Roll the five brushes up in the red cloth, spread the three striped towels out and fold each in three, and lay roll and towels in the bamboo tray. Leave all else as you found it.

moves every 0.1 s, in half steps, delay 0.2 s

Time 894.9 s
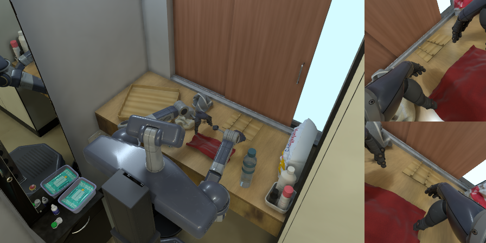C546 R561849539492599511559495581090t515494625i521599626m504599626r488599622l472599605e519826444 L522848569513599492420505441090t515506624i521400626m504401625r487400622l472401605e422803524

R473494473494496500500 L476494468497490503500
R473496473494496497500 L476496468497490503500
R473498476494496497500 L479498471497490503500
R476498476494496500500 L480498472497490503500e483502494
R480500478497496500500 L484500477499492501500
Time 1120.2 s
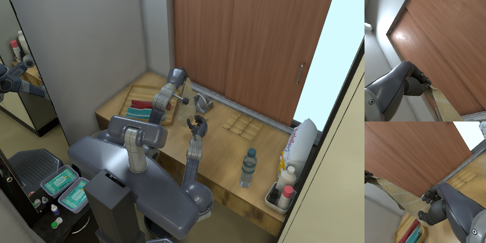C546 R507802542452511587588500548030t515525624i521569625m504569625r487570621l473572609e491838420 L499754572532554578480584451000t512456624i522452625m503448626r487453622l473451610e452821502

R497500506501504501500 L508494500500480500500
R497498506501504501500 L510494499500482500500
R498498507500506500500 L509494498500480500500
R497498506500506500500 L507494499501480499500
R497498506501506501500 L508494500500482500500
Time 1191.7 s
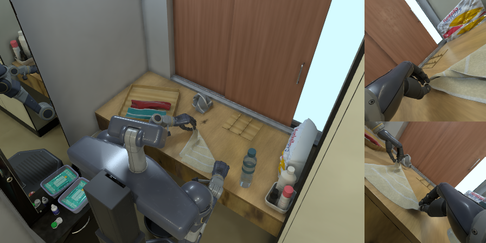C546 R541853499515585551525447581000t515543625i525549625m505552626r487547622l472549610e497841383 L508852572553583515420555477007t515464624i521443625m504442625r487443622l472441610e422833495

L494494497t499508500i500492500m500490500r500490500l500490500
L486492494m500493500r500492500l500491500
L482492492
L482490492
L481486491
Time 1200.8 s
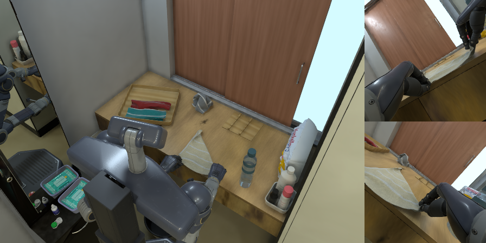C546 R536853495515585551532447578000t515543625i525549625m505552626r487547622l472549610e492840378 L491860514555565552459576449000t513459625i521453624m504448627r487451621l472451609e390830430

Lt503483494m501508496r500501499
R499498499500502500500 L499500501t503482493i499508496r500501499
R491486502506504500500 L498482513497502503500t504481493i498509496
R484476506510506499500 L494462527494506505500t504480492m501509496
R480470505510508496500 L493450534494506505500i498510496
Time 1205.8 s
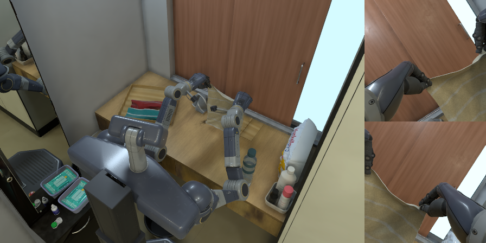C546 R569779553526570566536429561000t515543625i525549625m505552626r487547622l472549610e552808439 L529780582556571542450570449000t514451623i525455624m503449627r489454620l472451609e459816501

hold
hold
hold
hold
hold
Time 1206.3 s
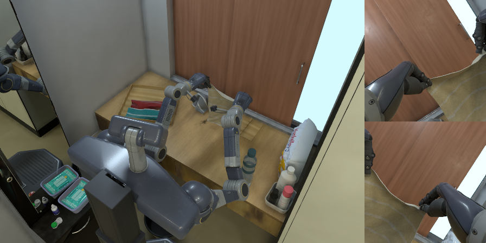C546 R569779553526570566536429561000t515543625i525549625m505552626r487547622l472549610e552808439 L529780582556571542450570449000t514451623i525455624m503449627r489454620l472451609e459816501

hold
hold
hold
hold
hold
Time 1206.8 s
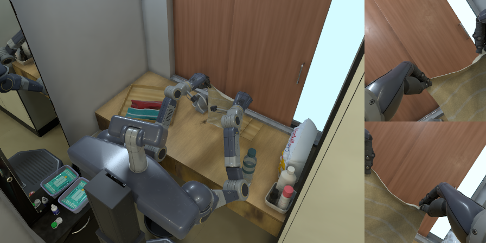C546 R569779553526570566536429561000t515543625i525549625m505552626r487547622l472549610e552808439 L529780582556571542450570449000t514451623i525455624m503449627r489454620l472451609e459816501

hold
hold
hold
hold
hold
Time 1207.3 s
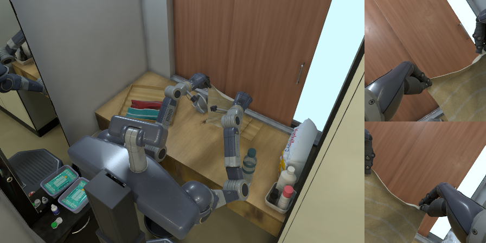C546 R569779553526570566536429561000t515543625i525549625m505552626r487547622l472549610e552808439 L529780582556571542450570449000t514451623i525455624m503449627r489454620l472451609e459816501

hold
hold
hold
hold
hold
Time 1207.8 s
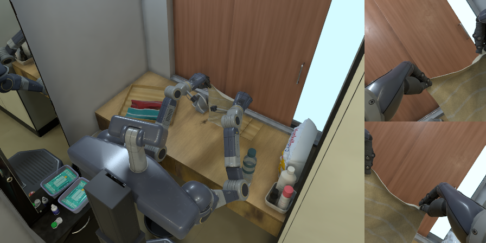C546 R569779553526570566536429561000t515543625i525549625m505552626r487547622l472549610e552808439 L529780582556571542450570449000t514451623i525455624m503449627r489454620l472451609e459816501

hold
hold
hold
hold
hold
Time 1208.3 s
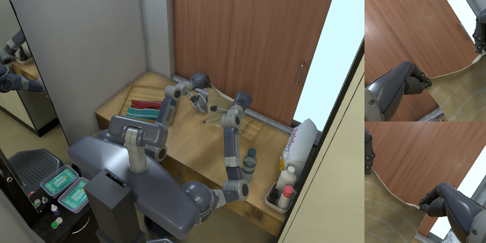C546 R569779553526570566536429561000t515543625i525549625m505552626r487547622l472549610e552808439 L529780582556571542450570449000t514451623i525455624m503449627r489454620l472451609e459816501

hold
hold
hold
hold
hold
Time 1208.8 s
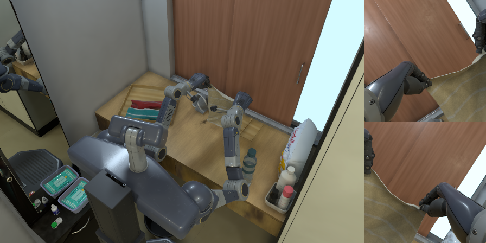C546 R569779553526570566536429561000t515543625i525549625m505552626r487547622l472549610e552808439 L529780582556571542450570449000t514451623i525455624m503449627r489454620l472451609e459816501

hold
Re513490496
Re529478490
Re535470488
Re532468487
R499502496e527472489 L497500497
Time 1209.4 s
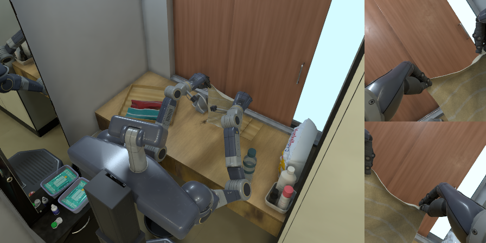C546 R569779553526570566536429561000t515543625i525549625m505552626r487547622l472549610e557804437 L529780582556571542450570449000t514451623i525455624m503449627r489454620l472451609e460816501

R496514493e515492487 L495514494
R492528488e501516486 L491530490
R491536487e492526485 L491536487
R492536485e491528484 L491536487
R491536484e491528484 L489536485
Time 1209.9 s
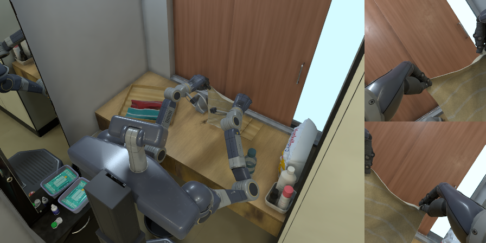C546 R568784551526570566536429561000t515543625i525549625m505552626r487547622l472549610e560805432 L528784581556571542450570449000t514451623i525455624m503449627r489454620l472451609e457820498

R487538482 L487538482
R484538477 L483538478
R480540472 L479540473
R477542469 L477542469
R476542468 L476542468
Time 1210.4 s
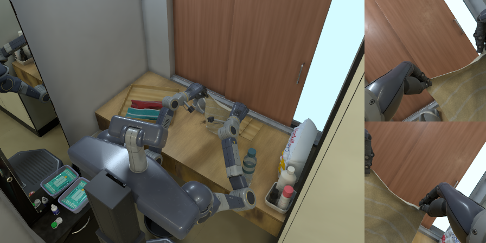C546 R565795546526570566536429561000t515543625i525549625m505552626r487547622l472549610e556814426 L524795577556571542450570449000t514451623i525455624m503449627r489454620l472451609e452828491

R476542468 L476542468
R476540468 L476540468
R477538469e479530468 L476538468
R477538469e477528469 L477536469
R476536470e472530469 L477536469501500499500
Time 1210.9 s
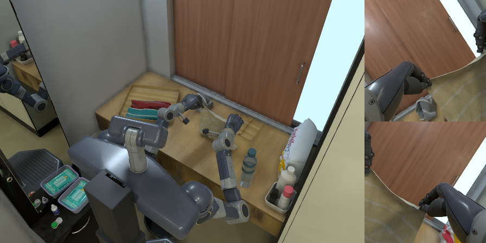C546 R559806538526570566536429561000t515543625i525549625m505552626r487547622l472549610e550825417 L518806568556571542450570450000t514451623i525455624m503449627r489454620l472451609e443836480

R476536470e468532467 L477536469
R477534469501500499500e466530466 L477536469
R477534469 L477534469
R477534469 L477534469
R477536469 L477534469501500499500
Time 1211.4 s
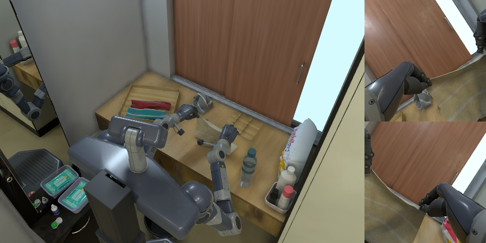C546 R553817530526569567536428560000t515543625i525549625m505552626r487547622l472549610e540834408 L511817560557570543450571450000t514451623i525455624m503449627r489454620l472451609e433841469

R477536469 L477534469
R476534470503500500500 L477536469
R477534469 L477534469
R477536469 L477534469501500499500
R477536469 L477534469
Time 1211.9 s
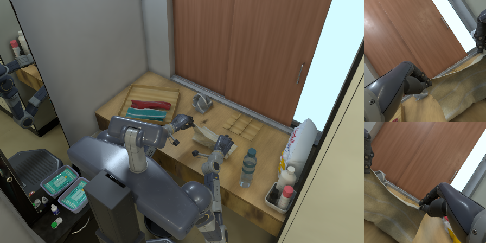C546 R546826522526569568536428559000t515543625i525549625m505552626r487547622l472549610e524841397 L505827551557569544451572450000t514451623i525455624m503449627r489454620l472451609e422843458

R475534469 L476534470
R475532469501500499500 L476534470
R477532469 L476536468
R476534468501500499500 L476536465501500499500
R473536465501500499500 L476536465
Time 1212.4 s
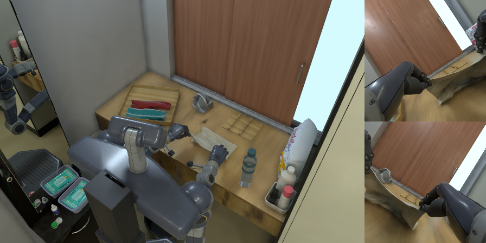C546 R540836513527568568535427559000t515543625i525549625m505552626r487547622l472549610e496842390 L499836543558569544451572451000t514451623i525455624m503449627r489454620l472451609e412842448

R475538463 L475536466501500499500
R475538463 L475536463
R476536465501500499500 L475536463
R476534465 L475534466501502499500e454480482
R477530469 L476530470e477484472
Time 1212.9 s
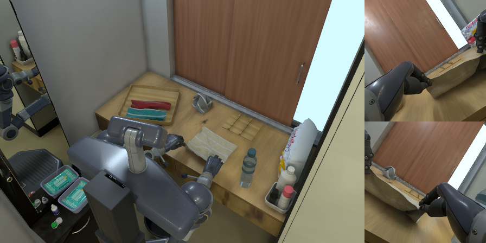C546 R533846504527567569535426558000t515543625i525549625m505552626r487547622l472549610e479837382 L492846534558568545452573452000t514451623i525455624m503449627r489454620l472451609e399837440

R480526472501500499500 L479526473501500499500
R483522475 L484522474
R484518477503500500500 L486518475501500499500
R484516479 L486514478503500497500
R485512481501500499500 L487512482
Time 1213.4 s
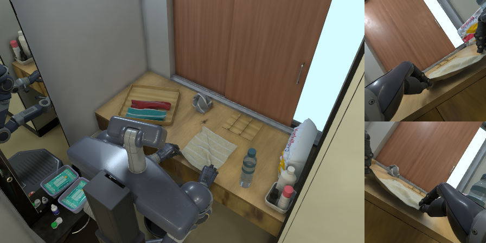C546 R527854497528566570534425557000t515543625i525549625m505552626r487547622l472549610e471832376 L486854526559566545453574453000t514451623i525455624m503449627r489454620l472451609e398833430

R488510484501502499500 L488510484501500499500
R489508485501500499500 L491508484501500499500
R495504491501500499500 L493504490
hold
hold
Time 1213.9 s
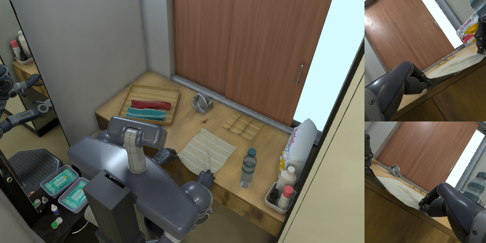C546 R524857492529564571533424556000t515543625i525549625m505552626r487547622l472549610e467829374 L483857522560565547454576454000t514451623i525455624m503449627r489454620l472451609e400831423

hold
hold
L500500500
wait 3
R497484494496500504500 L495482491496500504500
R493468490491500505500 L491468484491500508500
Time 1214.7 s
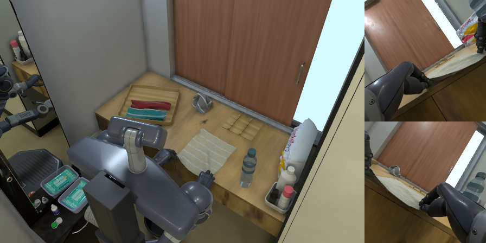C546 R524857492529564571533424555000t515543625i525549625m505552626r487547622l472549610e467829374 L483857522560565547454576454000t514451623i525455624m503449627r489454620l472451609e400831423

R493468490491500505500 L491468484493500507500
R495476494493500504500 L493474490494500505500e443488530
R497478494493500504500 L495478491494500505500e452488530
R497476494493500504500 L496470493496500504500e481492506
R497470494493500504500 L496462493496500504500e533500465
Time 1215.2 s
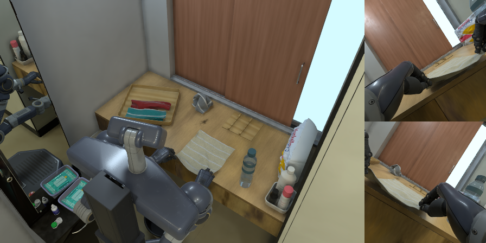C546 R523851490526570566536429561000t515543625i525549625m505552626r487547622l472549610e468828371 L481851519556571542450570449000t514451623i525455624m503449627r489454620l472451609e388828428

R496462493491500505500 L496460493493500507500e563506448
R496460493491500505500 L497460494492500510500
R497460494491500505500 L496460496492500510500
R496458496490500507500e511510509 L496458496491500508500
R496458496490500507500e511512515 L496456496491500508500
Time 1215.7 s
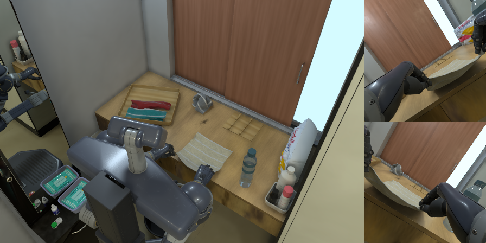C546 R522841488522577560540437566000t515543625i525549625m505552626r487547622l472549610e472829369 L480839517551577537445563445000t514451623i525455624m503450627r489454620l472451609e398828420

R499460496491500505500e515516519 L497458497491500508500
R499460496491500505500 L499458499493500507500
R500458497491500505500 L500458497493500507500
R499460499491500505500 L501458499493502507500
R499460499491500505500 L500458500494502508500
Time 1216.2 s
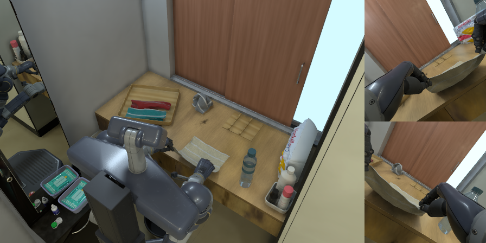C546 R521829487518583553543445572000t515543625i525549625m505553626r487547622l472549610e477834375 L479828516545584531441554440000t514451623i525455624m503450627r489454620l472451609e407834425

R500460500493500504500 L501458501495500507500
R500460500493500504500 L501460501494500505500
R501462499491498505500 L503460500493500507500
R502468496491498505500e670512565 L501462499494500505500
R502472496493500504500e652490567 L501466499494500505500
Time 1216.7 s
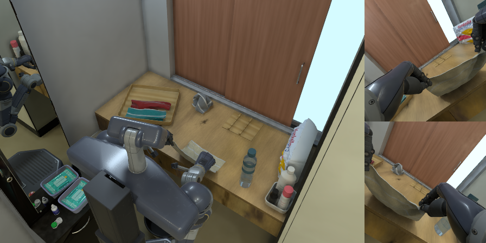C546 R520818487514587546545453576000t515543625i525549625m505553626r487547622l472549610e501843389 L479817516540588526438547437000t514451623i525455624m503450627r489454620l472451609e415841444

R500466497493500504500 L500464500494500505500
R499462499493500504500 L500460500494500505500
R499472499494500503500 L500472500496500504500
R499488499 L499488499
hold
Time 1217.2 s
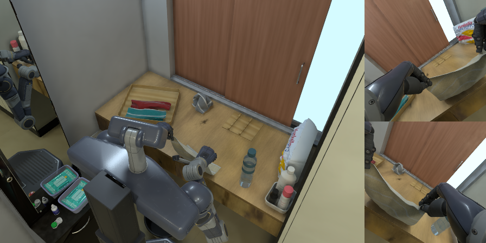C546 R521811487511591541546459579000t515543625i525549625m505553626r487547622l472549610e532837408 L479808517536591521436541434000t514451623i525455624m503450627r489454620l472451609e424843466

hold
hold
hold
R500500500
R500500500 L499502499
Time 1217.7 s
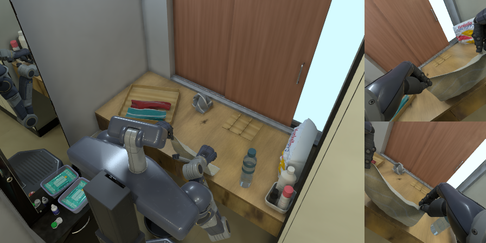C546 R521810487511591541546459579000t515543625i525549625m505553626r487547622l472549610e533837408 L479808516536591521436540435000t514451623i525455624m503450627r489454620l472451609e424842467

hold
hold
hold
R499490499499500501500 L500482500500500503500
R499482499497500503500 L500468500498500504500
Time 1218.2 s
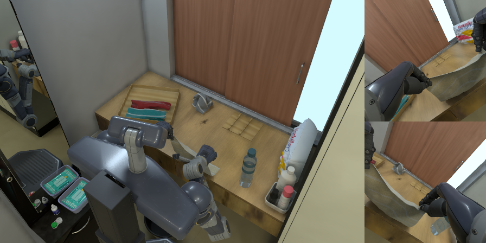C546 R521810487511591541546459579000t515543625i525549625m505553626r487547622l472549610e533837408 L479808516536591521436540435000t514451623i525455624m503450627r489454620l472451609e424842466

R501486501 L500476500
R501496501 L501494501
R501510501499500501500 L503514503499500501500
R505518506496500501500 L507526507497500503500
R509518510 L511524512
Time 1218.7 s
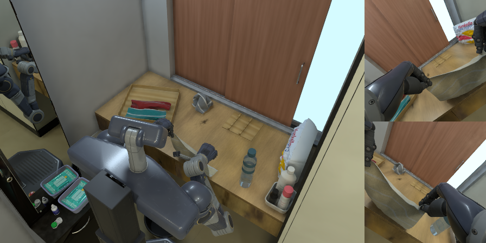C546 R521809488509592539547462579000t515543625i525549625m505553626r487547622l472549610e535835412 L480805517534592520435538434000t514451623i525455624m503450627r489454620l472451609e428841475

R512512513499500501500 L512516516499500501500
R511508515 L512512516499500501500
R511508515499502501500 L512512516499500501500
R512512516499502501500 L512512516499500501500
R512514516497500503500 L513514518497500503500
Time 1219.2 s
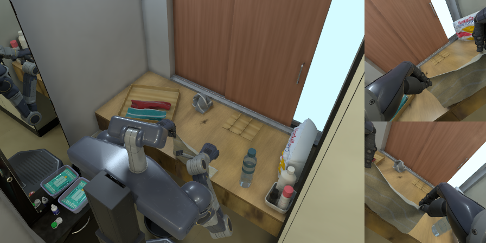C546 R524813492508593536548464580000t515543625i525549625m505553626r487547622l472549610e535835411 L483811522532593518434535433000t514451623i525455624m503450627r489454620l472451609e427841472

R512516516496500501500 L513516518497500503500
R513514518496500501500 L515516519497500503500
R513514518497500503500 L513516518497500503500
R513516518497500503500 L513516518497500503500
R512518516497500503500e509496498 L513518518497500503500
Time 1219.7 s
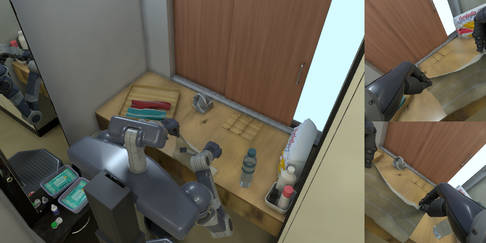C546 R528817497506594533549468581000t515543625i525549625m505553626r487547622l472549610e536835411 L487815527529595514433531432000t514451623i525455624m503450627r489454620l472451609e428841474

R512518516497500503500 L513518518
R512520516496500501500 L513518518498500504500
R512520516496500501500 L513520518
R512520516 L513520518497500503500
R513518518499500501500 L512520516497500503500
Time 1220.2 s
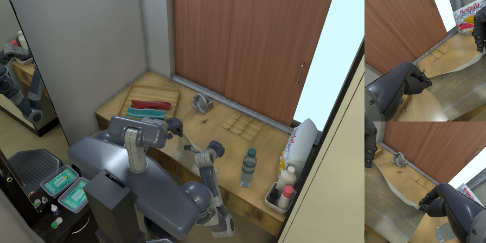C546 R532823502504596529549473583000t515543625i525549625m505553626r487547622l472549610e537834411 L491821533526596512432527432000t514451623i525455624m503450627r489454620l472451609e428841475

R512520516497500503500 L512518513499500501500
R511520515 L512520513499500501500
R509520513 L511520515
R509518513500500500500 L509518513
R511520515 L509518513500500500500
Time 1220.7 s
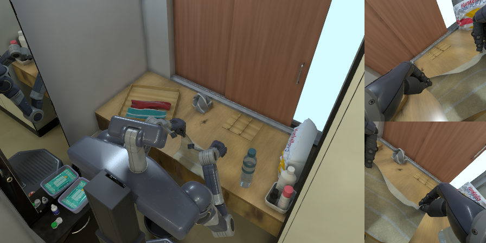C546 R535829507503596527549475583000t515543625i525549625m505553626r487547622l472549610e537835410 L495827537524597510432524431000t514451623i525455624m503450627r489454620l472451609e429840476

R511518512499500501500 L509518513499500501500
R505510506 L507512507
R501502501
hold
hold
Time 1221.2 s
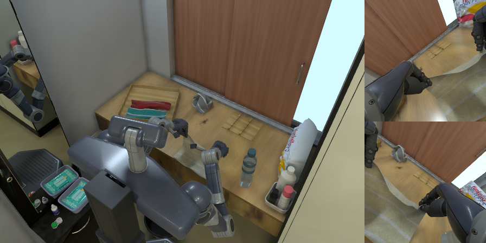C546 R537833510502596526550476584000t515543625i525549625m505553626r487547622l472549610e537834410 L497831540523597509431523431000t514451623i525455624m503450627r489454620l472451609e429840476

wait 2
R499498499 L499496499
R497496497
hold
R500498497
hold
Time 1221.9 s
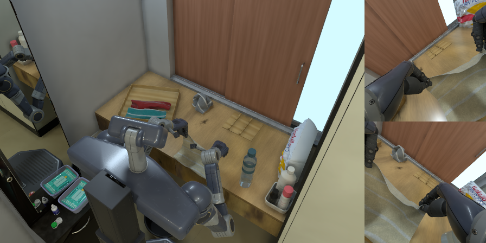C546 R537832509502596527549476584000t515543625i525549625m505553626r487547622l472549610e537834411 L497830540524597509432523431000t514451623i525455624m503450627r489454620l472451609e429840476

hold
R499500499
L499500499
R503504503 L503504503501500499500
R507510507501500499500 L505510509
R507512510 L507512510501500499500
R505514509503500497500 L505512509503500497500
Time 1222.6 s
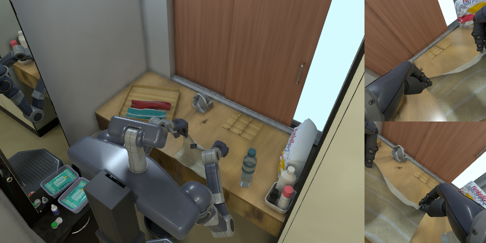C546 R538833510502596527549476583000t515543625i525549625m505553626r487547622l472549610e537834410 L497831541524597510432524431000t514451623i525455624m503450627r489454620l472451609e429840476

R505514506506500497500 L504512504504500496500
R503514503507500496500 L501512501506500495500
R500514500509500495500 L499512499507500493500
R499516496509500495500 L496512496507500493500
R496516493510500493500 L495514491508500490500
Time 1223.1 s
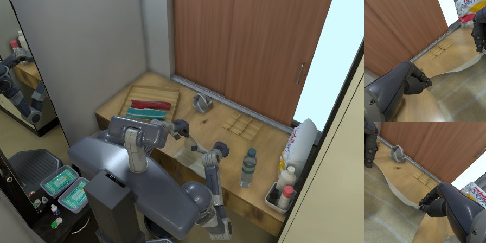C546 R539837512505595531548471582000t515543625i525549625m505553626r487547622l472549610e534836408 L499835543527595513432529432000t514451623i525455624m503450627r489454620l472451609e428841474

R493514490515500492500 L492514488511500488500
R489514485516500491500 L488514484513500488500
R487512482516500491500 L486514478515500487500
R484514479516502491500 L481516476513500485500
R483516478516500491500 L480518475512500486500
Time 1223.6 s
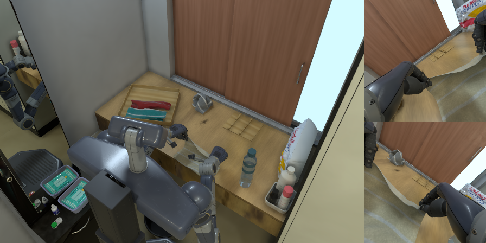C546 R538842510512589544546456577000t515543625i525549625m505553626r487547622l472549610e518842396 L496839540538590524436544436000t514451623i525455624m503450627r489454620l472451609e420843458

R481514476516500491500 L480518472513500488500
R483514475516500491500 L480518472513500488500
R483514478515500492500e401482474 L479520473510500491500
R484516479510502493500e423480478 L483518475509500492500
R487516480509502495500e446480476 L486516478508500490500
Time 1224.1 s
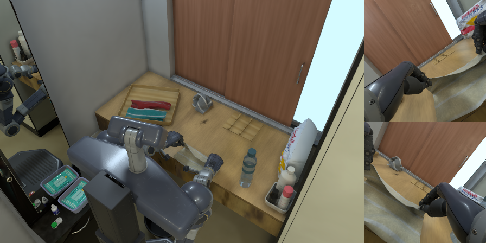C546 R533846504519581556541442570000t515543625i525549625m505553626r487547622l472549610e488840386 L491844533547581534442558442000t514451623i525455624m503450627r489454620l472451609e412840439

R487514480509500495500e459482475 L486518478506500492500
R487514480509500495500e467484476 L484518477507500493500
R487514480509500495500e471484477 L486518478507500493500
R487514482509500495500 L487518480507500493500e470484482
R487516482507500496500 L485518481506500495500
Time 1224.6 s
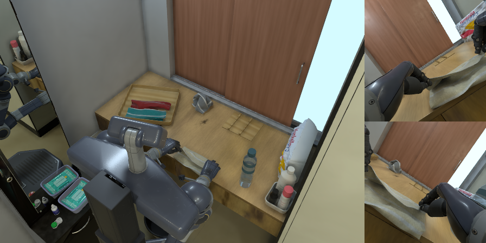C546 R530850499524575562538434564000t515543625i525549625m505553626r487547622l472549610e477835380 L487849528553575539447566446000t515451623i525455624m503450627r489454620l472451609e404836430

R487516482506500497500 L487518482504500496500
R488516484506500497500 L488516484504500496500
R491514484 L488516484
R489512485 L489514485501500499500
R493506490 L493508490e493494493
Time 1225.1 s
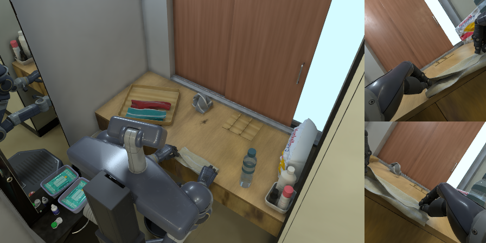C546 R526854495526570566536429561000t515543625i525549625m505553626r487547622l472549610e472832375 L484854523556571542450570449000t515451623i525455624m503450627r489454620l472451609e397832427

hold
hold
hold
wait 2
R501500501 L501500499
hold
